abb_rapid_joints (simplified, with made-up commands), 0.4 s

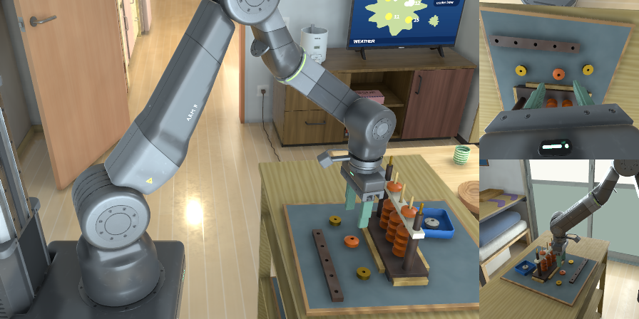R joints -25 43 85 0 52 12, 549 157 902, 0 0 -100, -22 97 0, 56. Torso joints 458. Base. Camera 285 -685 1534, 1 86 -51, 100 -1 0
MoveAbsJ [-25.0,42.9,85.2,0.1,51.9,12.1], v10, fine, tool0;
g_MoveTo 56.1;
Set_torso [458.0];
Set_base [0.0,0.0,0.0];

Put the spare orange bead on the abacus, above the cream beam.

MoveAbsJ [-25.1,46.4,86.3,0.1,47.4,17.8], v100, fine, tool0;
Set_base [-0.2,0.0,0.0];
